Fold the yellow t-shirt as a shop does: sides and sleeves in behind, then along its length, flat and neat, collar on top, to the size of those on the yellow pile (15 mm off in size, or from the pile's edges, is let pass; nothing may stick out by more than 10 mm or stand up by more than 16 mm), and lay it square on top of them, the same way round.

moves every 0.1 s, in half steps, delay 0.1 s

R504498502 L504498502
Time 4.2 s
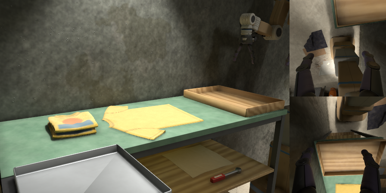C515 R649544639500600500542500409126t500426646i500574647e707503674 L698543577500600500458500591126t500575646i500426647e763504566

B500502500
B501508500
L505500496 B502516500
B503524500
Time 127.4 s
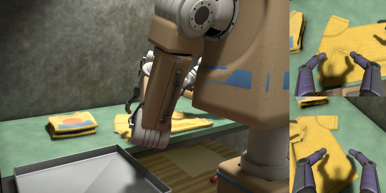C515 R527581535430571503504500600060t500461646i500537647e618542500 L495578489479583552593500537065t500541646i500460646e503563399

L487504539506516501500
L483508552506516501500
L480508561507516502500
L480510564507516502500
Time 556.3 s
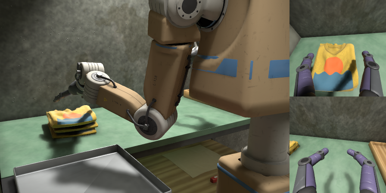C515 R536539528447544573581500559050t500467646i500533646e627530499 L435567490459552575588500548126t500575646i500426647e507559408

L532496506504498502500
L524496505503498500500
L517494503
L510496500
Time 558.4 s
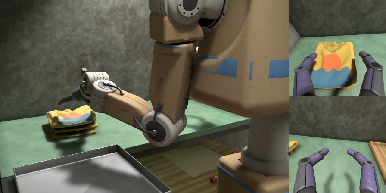C515 R536539528447544573581500559050t500467646i500533646e627530499 L436571488457546578587500549115t500566646i500435647e511561402

L488518484504502502500t500499500i500503500
L491516487504502502500t500494501i500509501
L494514492504500502500t500503499i500493499
L499514496
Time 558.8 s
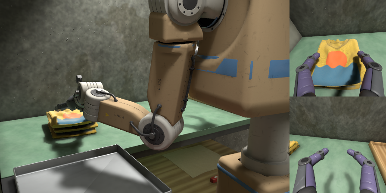C515 R536539528447544573581500559050t500467646i500533646e627530499 L433575484457542580588500547103t500562647i500443648e509561398

L502516496
L502516496t500501499i500497499
L502512499501500502500
L502506499
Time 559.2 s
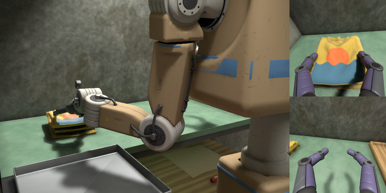C515 R536539528447544573581500559050t500467646i500533646e627530499 L432579484456541580588500548111t500565646i500437647e510562397

L502500499
hold
hold
hold
L503500498
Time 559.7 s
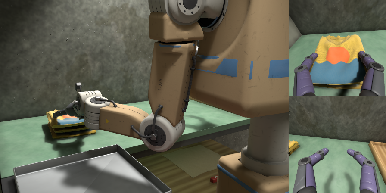C515 R536539528447544573581500559050t500467646i500533646e627530499 L432580484456541580588500548112t500564646i500436647e510562397

L503502498
L502502499
L502502499
L502502499
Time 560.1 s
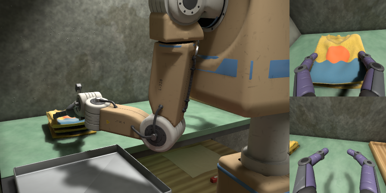C515 R536539528447544573581500559050t500467646i500533646e627530499 L432581484456541580588500548112t500564646i500436647e510562397

L502502499
L503500500
L503500500
L503502498
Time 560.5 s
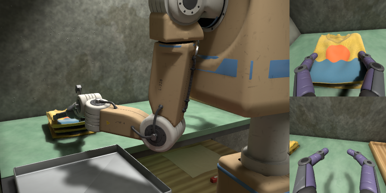C515 R536539528447544573581500559050t500467646i500533646e627530499 L432582484456541580588500548112t500565646i500436647e510562397

L503504498
L502504499
L502502499
L502502499
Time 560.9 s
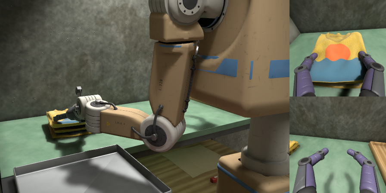C515 R536539528447544573581500559050t500467646i500533646e627530499 L432584484456541580588500548112t500565646i500436647e511562397

L502502499
L502504499
L502504499
hold
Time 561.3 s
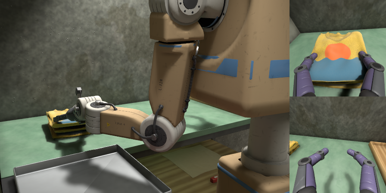C515 R536539528447544573581500559050t500467646i500533646e627530499 L432584484456540580588500548112t500565646i500436647e511562397

L502496499500500500500
hold
hold
hold
hold
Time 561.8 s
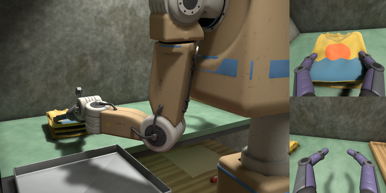C515 R536539528447544573581500559050t500467646i500533646e627530499 L432584484456540580588500548112t500565646i500436647e511562397

hold
L502492499
L502484499t500499500
L501476502
L501472502499502498500
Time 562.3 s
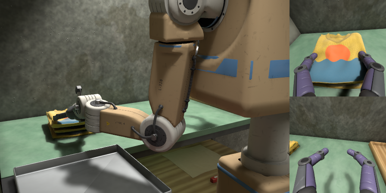C515 R536540528447544573581500559050t500467646i500533646e627530499 L432582484456540580588500548112t500564646i500436647e511562397

L500472503
L498478504t500501500
L495484511
L493490520
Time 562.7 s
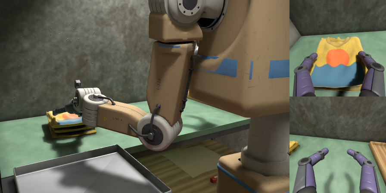C515 R536539528447544573581500559050t500467646i500533646e627530499 L432578485457541580588500547112t500564646i500436647e509561398

L488494531
L484494539
L483494545
L483494545
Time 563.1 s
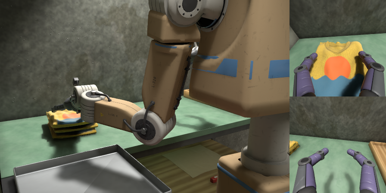C515 R536539528447544573581500559050t500467646i500533646e627530499 L428577493457541581588500547112t500565646i500436647e505560403

L486496538
L488496528
L494502519
L497508512
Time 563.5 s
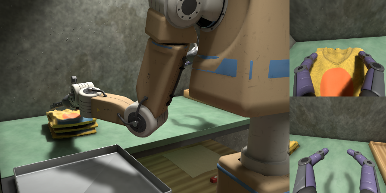C515 R536540528447544573581500559050t500467646i500533646e627530499 L425578500457541581588500547112t500565646i500436647e501557409

L499512506
L500512503
hold
hold
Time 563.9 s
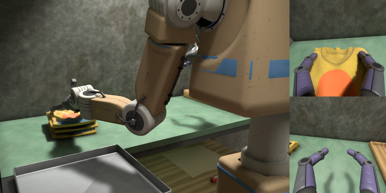C515 R536539528447544573581500559050t500467646i500533646e627530499 L424581502457541581588500547112t500565646i500436647e499557410

hold
L503498498
hold
L502500499
L502502499
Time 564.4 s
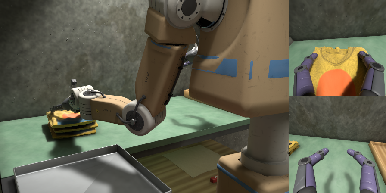C515 R536539528447544573581500559050t500467646i500533646e627530499 L424581502457541581588500547112t500565646i500436647e499557410

L502502499
L502502499
L503502498
L504502499
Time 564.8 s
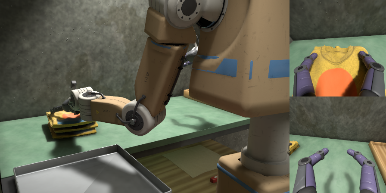C515 R536539528447544573581500559050t500467646i500533646e627530499 L424582502457541581588500547112t500565646i500436647e499557410

L504502499
L502500499
L502502499
L502502499
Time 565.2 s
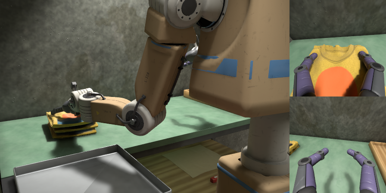C515 R536539528447544573581500559050t500467646i500533646e627530499 L424583502457541581588500547112t500565646i500436647e499557410

L502502499
L502502499t500499500
L503502498
L503504498
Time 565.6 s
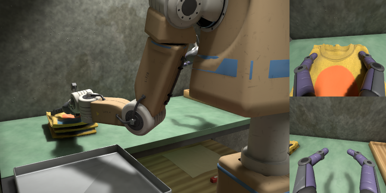C515 R536539528447544573581500559050t500467646i500533646e627530499 L424584502457541581588500547112t500565646i500436647e499557410

L503506500
Lt500500501
L502496499500500500500
hold
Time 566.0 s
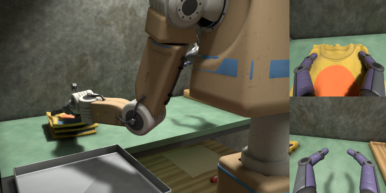C515 R536539528447544573581500559050t500467646i500533646e627530499 L424584502457541581588500547112t500565646i500435646e499557410

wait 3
Lt500499500i500501500
L503498498
L503494498
L503488498
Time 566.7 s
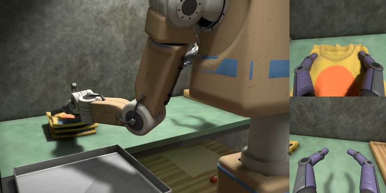C515 R536539528447544573581500559050t500467646i500533646e627530499 L424584502457540581588500547112t500564646i500436646e499557410

L502480499t500500499
L502472499500498500500
L504470499
L504470499500500500500
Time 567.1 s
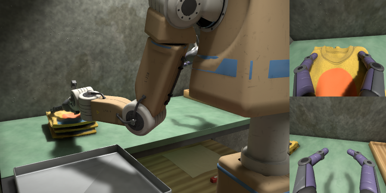C515 R536540528447544573581500559050t500467646i500533646e627530499 L424581502457541580588500547111t500564646i500436646e500557410

L504472495499500498500
L505472489496500498500
L508474484495500496500
L511474477495500496500
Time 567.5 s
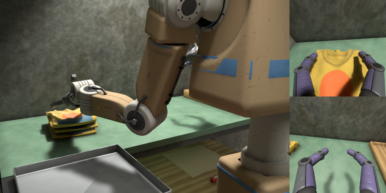C515 R536539528447544573581500559050t500467646i500533646e627530499 L424576501457543580588500548111t500564645i500436646e500557411

L513474473493500498500
L513474471493500498500
L514476468495500496500
L512478469496502498500
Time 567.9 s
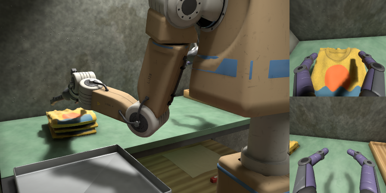C515 R536539528447544573581500559050t500467646i500533646e627530499 L427571496458547577588500548111t500564645i500436646e502558409

L512480472496502498500
L512482476495500496500
L509486481495500496500
L506490488493500498500
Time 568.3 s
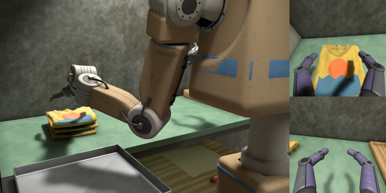C515 R536539528447544573581500559050t500467646i500533646e627530499 L429567489459551576588499548111t500564645i500436646e503558408

hold
hold
hold
hold
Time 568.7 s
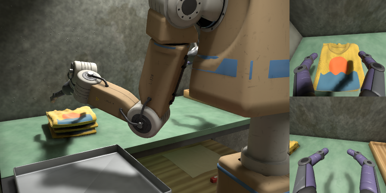C515 R536539528447544573581500559050t500467646i500533646e627530499 L429567488460553574588500548111t500564645i500436646e502558409

hold
L504494499
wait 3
Lt500507501i500490500
hold
Lt500507501i500492500
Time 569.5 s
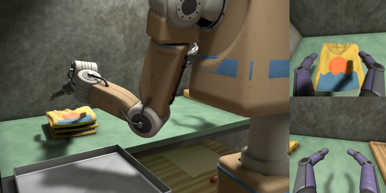C515 R536539528447544573581500559050t500467646i500533646e627530499 L430567488460553574588500548116t500566646i500434647e502558409

Lt500504500
hold
hold
hold
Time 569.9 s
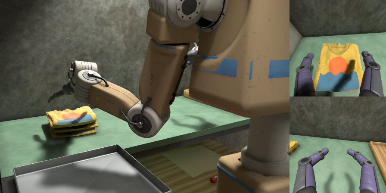C515 R536539528447544573581500559050t500467646i500533646e627530499 L430567488460553574588500548126t500574646i500426646e502558409

hold
L500498503503500500500t500495500i500505500
L498502507
L495506514502502503500t500496500i500505500
L492508523502502503500t500497500i500504500
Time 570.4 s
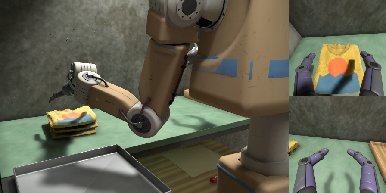C515 R536539528447544573581500559050t500467646i500533646e627530499 L429567490460552575588499547122t500570646i500431647e502558409

L490512527504500502500t500497500i500505500
L490514527t500497500
L490516527504500502500i500499500
L490518527504500502500t500497501i500506501
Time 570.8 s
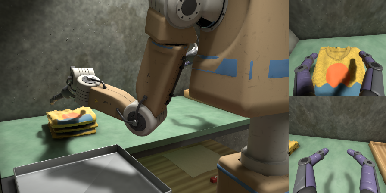C515 R536540528447544573581500559050t500467646i500533646e627530499 L426571496460550577588499547113t500566646i500436647e500557410

L494516522504500502500t500499500i500501500
L496514515502500503500t500497500i500508501
L499514508502500503500t500501499i500498499
L501516504t500501499
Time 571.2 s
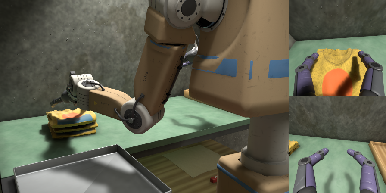C515 R536540528447544573581500559050t500467646i500533646e627530499 L424575501459548578589500547107t500563647i500440648e498556411

L501518502
L501516502
L501512502
L501506502
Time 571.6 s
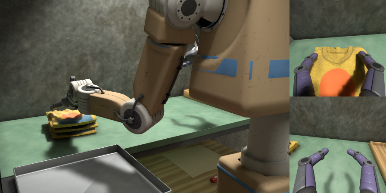C515 R536539528447544573581500559050t500467646i500533646e627530499 L424580502459547578589500547111t500565646i500437647e498556411

hold
hold
hold
L503498498
L503500498
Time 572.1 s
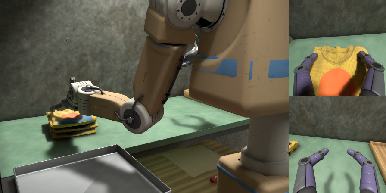C515 R536539528447544573581500559050t500467646i500533646e627530499 L424581502459547578588500547111t500565646i500437647e498556411

L502502499
L502502499
L502502499
L503502498
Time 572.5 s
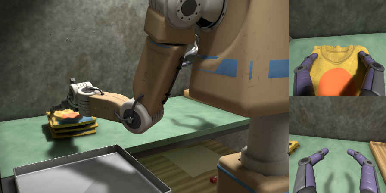C515 R536539528447544573581500559050t500467646i500533646e627530499 L424582502459547578588500547111t500565646i500437646e498556411

L504500499
L504500499
L502502499
L502502499
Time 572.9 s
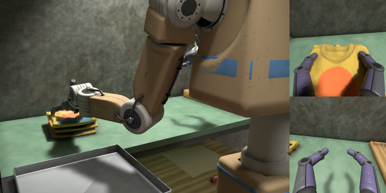C515 R536539528447544573581500559050t500467646i500533646e627530499 L424583502459547578588500547111t500565646i500437646e498556411

L502502499
hold
L503502498
L503504498
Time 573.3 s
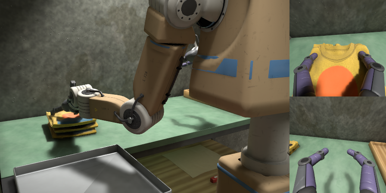C515 R536539528447544573581500559050t500467646i500533646e627530499 L424584502459547578588500547112t500565646i500436646e498556411

hold
hold
L502502499
Li500499500
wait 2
Lt500500501i500500501
hold
Lt500495500i500505500
Li500504500
